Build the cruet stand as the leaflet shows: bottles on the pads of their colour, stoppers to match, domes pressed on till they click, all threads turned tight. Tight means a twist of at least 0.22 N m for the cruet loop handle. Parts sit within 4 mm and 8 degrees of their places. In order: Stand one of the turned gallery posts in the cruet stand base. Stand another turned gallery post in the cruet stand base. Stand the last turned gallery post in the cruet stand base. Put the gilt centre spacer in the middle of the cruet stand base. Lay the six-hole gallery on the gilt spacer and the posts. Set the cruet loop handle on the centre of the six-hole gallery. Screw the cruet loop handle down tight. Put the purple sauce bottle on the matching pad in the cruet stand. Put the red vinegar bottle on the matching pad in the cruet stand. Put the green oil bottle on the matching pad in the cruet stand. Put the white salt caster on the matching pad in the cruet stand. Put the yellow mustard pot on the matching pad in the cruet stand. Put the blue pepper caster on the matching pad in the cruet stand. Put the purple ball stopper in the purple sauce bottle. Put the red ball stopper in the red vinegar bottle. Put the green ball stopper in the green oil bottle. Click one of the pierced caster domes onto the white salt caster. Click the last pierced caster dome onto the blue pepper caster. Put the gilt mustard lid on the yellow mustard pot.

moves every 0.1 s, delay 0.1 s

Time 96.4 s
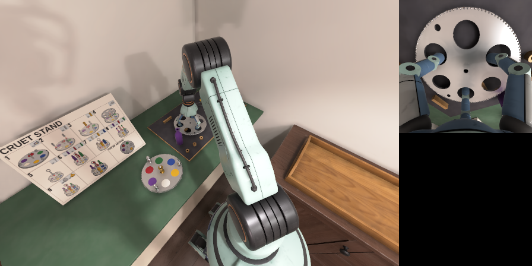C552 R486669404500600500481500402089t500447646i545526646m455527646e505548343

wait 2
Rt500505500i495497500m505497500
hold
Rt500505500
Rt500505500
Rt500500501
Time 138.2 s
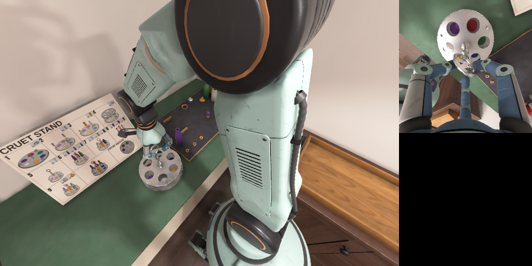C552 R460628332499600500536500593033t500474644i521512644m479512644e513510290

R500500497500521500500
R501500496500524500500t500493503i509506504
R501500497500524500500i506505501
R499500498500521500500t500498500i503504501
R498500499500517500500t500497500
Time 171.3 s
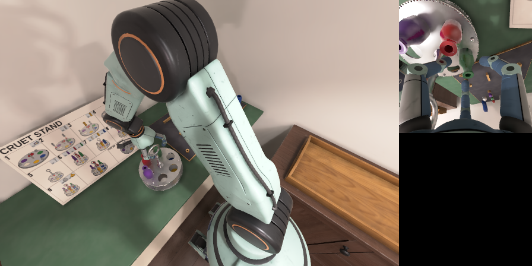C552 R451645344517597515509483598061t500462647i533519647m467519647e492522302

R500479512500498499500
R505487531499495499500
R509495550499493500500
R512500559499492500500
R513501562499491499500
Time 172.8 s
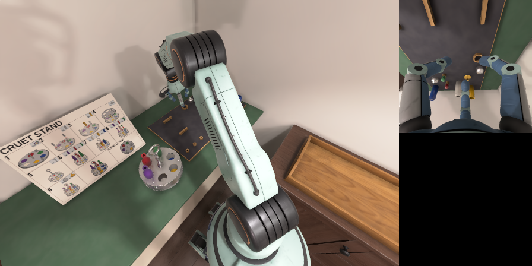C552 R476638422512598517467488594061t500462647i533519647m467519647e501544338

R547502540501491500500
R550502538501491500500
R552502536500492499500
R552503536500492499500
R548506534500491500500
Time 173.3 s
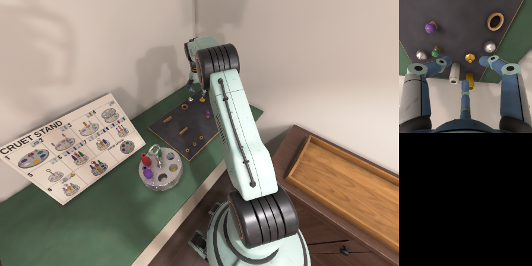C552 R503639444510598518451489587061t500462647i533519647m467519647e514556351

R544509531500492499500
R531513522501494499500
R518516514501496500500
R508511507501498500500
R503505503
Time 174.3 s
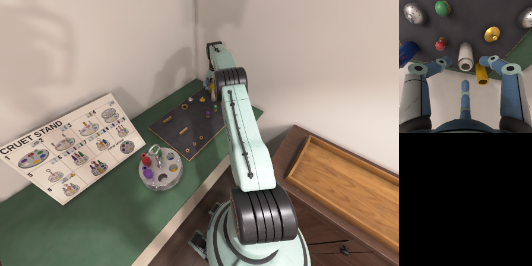C552 R523647459508598519440489579061t500462647i533519647m467519647e526575361

R501520504t500505500i495497500m504498500
R501517503500499500500t500505500i495497500m504498500
R501510501t500505500i495497500m504498500
R500503501500500500500t500505500i495497500m504498500
Rt500505500i495497500m504498500
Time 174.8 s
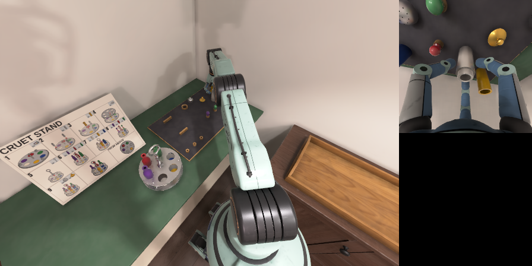C552 R524655461508598519439489579044t500471647i526515647m473516646e526582363

Rt500505500i495497500m504498500
Rt500505500i495497500m504497500
Rt500499500i499500500m504497500
Rt500499500m504497500
Rt500504499i495497498m503499499
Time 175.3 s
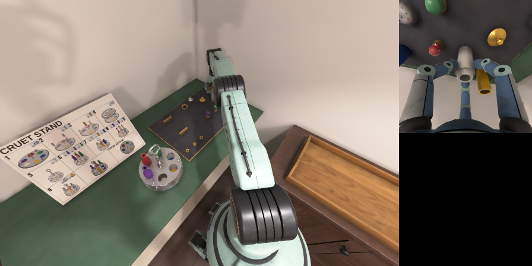C552 R523655461508598519440490579035t500474647i522513647m478512647e526583363

Rt500511497i487492495m510495496
R500498499t500514495i483490492m514492493
R500487498
R500476495
R499472483t500513495i484490492m514491493
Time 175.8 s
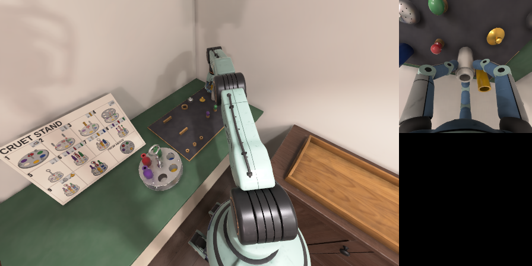C552 R524651460508598519440489579031t500476647i520512647m480512646e526581362

R497474471499499500500
R496476460t500515493i481489490m517490491
R496484449498499501500t500517492i479488489m519489490
R495491441498498501500
R495494437498498500500
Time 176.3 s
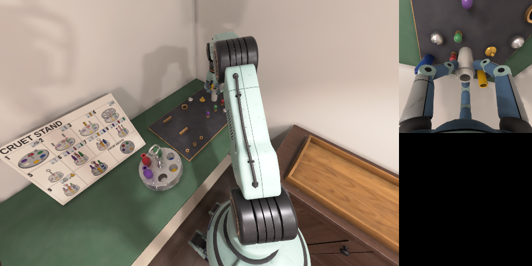C552 R522640439507598519438489578031t500477646i520513647m480512646e523549349

R495494437498499500500m518488490
R494495437498499500500
R493495436497498500500i482485489
R490495438
R486495439498499500500
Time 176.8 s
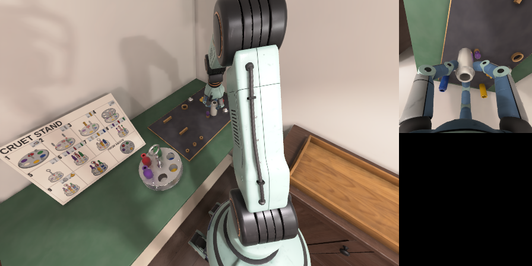C552 R519636404506598518436490576030t500476646i518513646m481512645e521525326

R482494440498499501500
R479494442497499501500i483485489m516487491
R475495443497498500500
R470495444
R466494446498499500500
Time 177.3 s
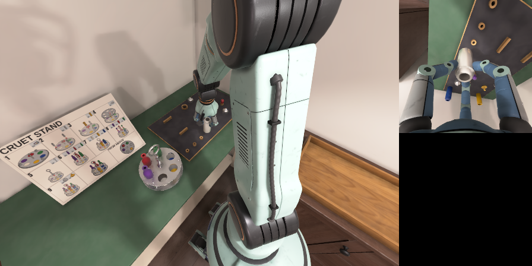C552 R508634372505599516434491575030t500476647i518513646m481512645e519512303

R463494448497499501500
R460495451497498501500
R457495453
R456494455498499500500t500518492i484485490m515488491
R455494454498499501500
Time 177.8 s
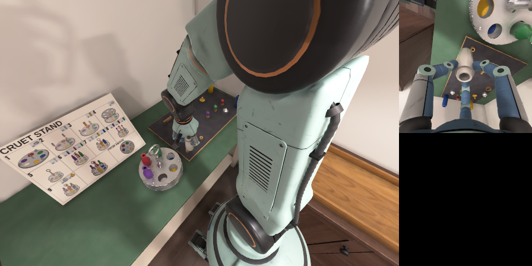C552 R487630344504599514432492573030t500476647i518513646m481511645e521508287

R456495455498498501500
R457499456
R458508457497499501500i484485490m514487492
R465517464497499501500
R479522480
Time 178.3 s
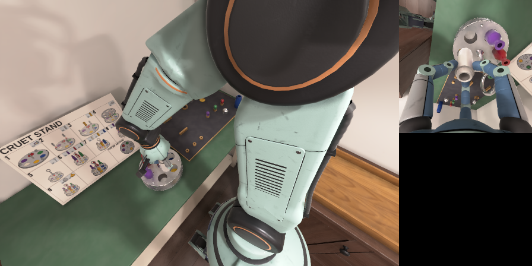C552 R465631319504599512431494572030t500475647i518512646m481511645e519508284

R491520493499499501500
R497511498
R498504499
R499502500i485484490
hold
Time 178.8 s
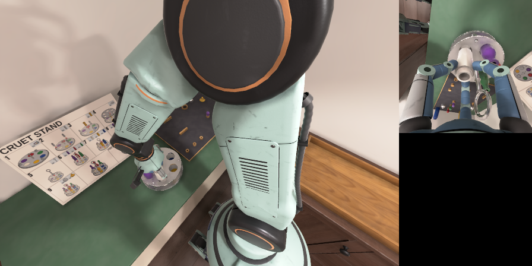C552 R461638316503599511430494571030t500475647i518512646m481511645e511510287

R500500500
hold
hold
R500508502499500499500
R500515503499500498500t500519491m513487492
R499516503
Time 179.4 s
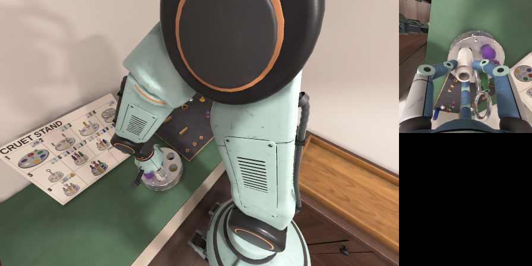C552 R461640316503599510430495571030t500475647i519512646m481511645e509511288

R499515501
R500520500
R500524500
R500521499i486484491m512487493
R500515499
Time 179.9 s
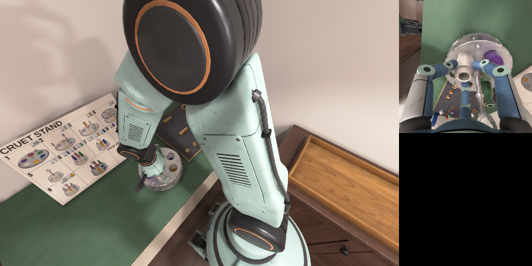C552 R461651317505599510430496571030t500475647i519511646m481511645e500515292

R500507499
R500502500
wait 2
Rt500510496i493492496m506494497
Rt500501500i499500500m501500500
Rt500498500i502501500m498501500
Rt500496500i504502500m497502500
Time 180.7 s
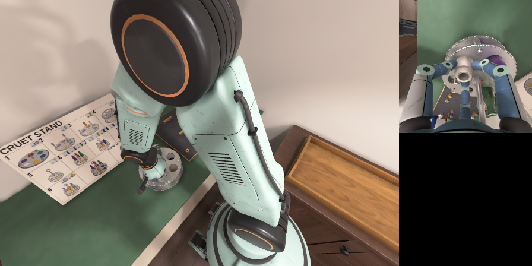C552 R461655317505599510430496571031t500474647i519512646m481511645e497517294

Rt500490500i511505500m490505500
Rt500487500i514507500m487508501
Rt500492500i510505500m490506501
Rt500498500
hold
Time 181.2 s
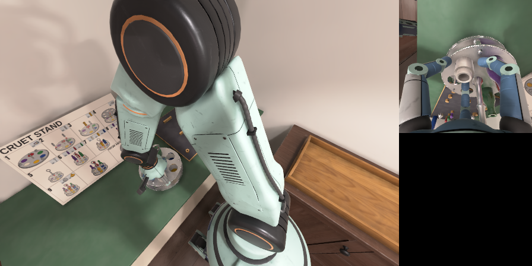C552 R461655316505599510430496571059t500461647i532518646m469518646e497517294

hold
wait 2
R500494500
R500484498
R499476498
R499473498
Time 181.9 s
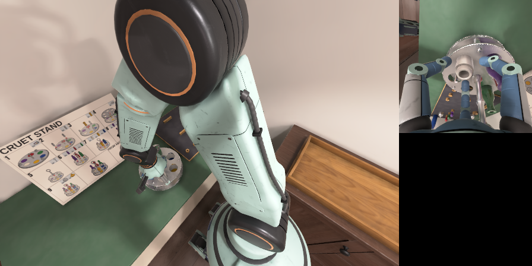C552 R461652316504599510430496571060t500462647i533519646m467519646e500515292

R499466499501500499500
R499453499502500499500
R502444504502500499500
R507441510503500499500
R513453523504500498500
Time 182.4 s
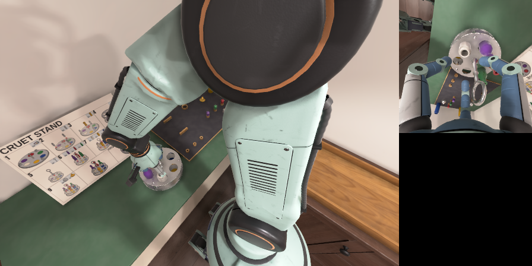C552 R461629316505599513430494571060t500462647i533519646m467519646e517508284

R521471541504500498500
R527490552505501498500
R530502556505501498500
R531508556505500498500
R531510557506500498500
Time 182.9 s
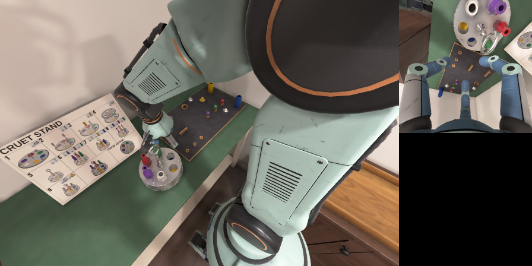C552 R472616338507598520430491571060t500462647i533519646m467519646e525506281

R530510556506500498500
R530510556506500498500
R530511559507500498500
R528511559507500498500
R526510558506500498500
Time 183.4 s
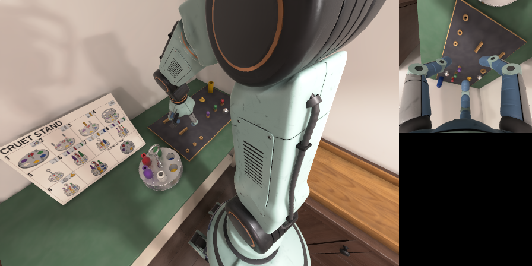C552 R488621370509595529430486570060t500462647i533519646m467519646e518509292

R525511560506500498500
R523511561506500499500
R522511562506500499500
R519510561506500498500
R518511562506500498500
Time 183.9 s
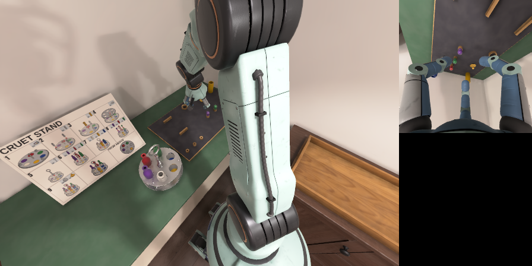C552 R501626402511592537429481568060t500462647i533519646m467519646e515517312

R516511563506500499500
R514511562507500499500
R514511562507500498500
R514511563506500498500
R513512562506500499500
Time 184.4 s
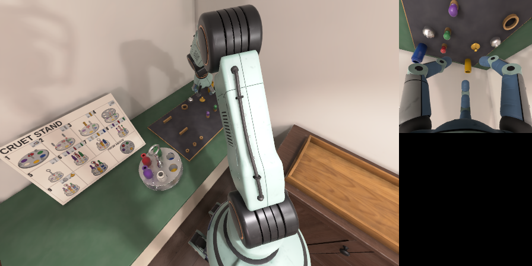C552 R509631437514588546429476566060t500462647i533519646m467519646e515533334

R514513564506500499500
R514517561506499499500
R513524556506499499500
R510528543505500499500
R506527525504500499500
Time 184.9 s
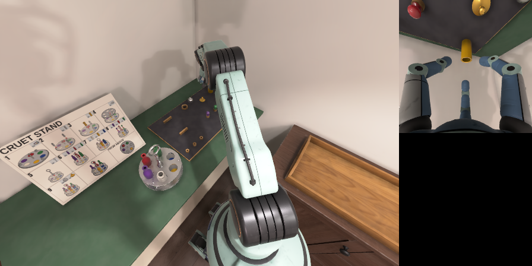C552 R515639470515583553428473564060t500462647i533519646m467519646e518560355

R503520512
R502511505502500500500
R501505503
hold
R500501500
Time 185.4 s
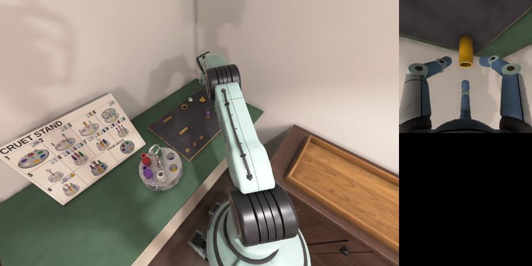C552 R517647477516581556428471563060t500462647i533519646m467519646e519572359

hold
hold
R502508507t500506499i496498500m504498500
R503516513
R504519514t500505500i496498500m504498500
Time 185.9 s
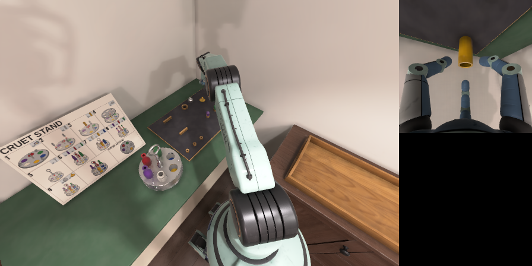C552 R517648479516581556428471563058t500463647i533519646m468519646e519575361

R503516512501500500500t500504500i496498500m504498500
R502510507t500504500i496498500m504498500
Rt500505500i496498500m504498500
Rt500504500i496498500m504498500
Rt500504500i497498500m504498500
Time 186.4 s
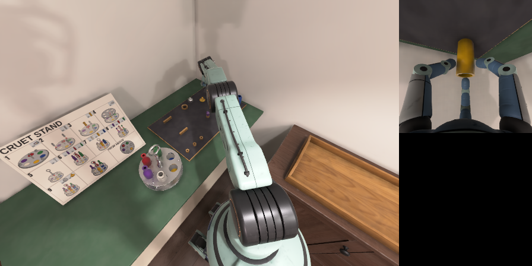C552 R519655483516581557428471563043t500471646i526515646m474515646e521589363

Rt500504500i497498500m504497500
Rt500499500i497498500m500499500
Rt500501500i500500501m501499500
Rt500507498i493496498m509495497
Rt500514495i486492494m516491493
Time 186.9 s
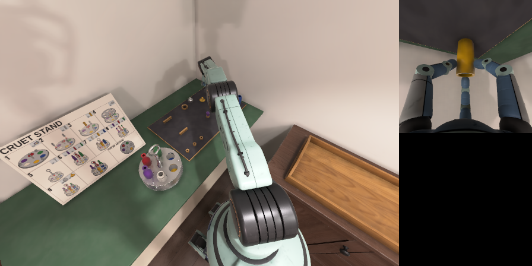C552 R519655483516581557428470562039t500473647i523513647m476514647e521589363

R500498499i486492493
R499488497
R498478493m513492494
R493476480500501500500i489491494m509495496
R489479466499502500500i488490494m510494496
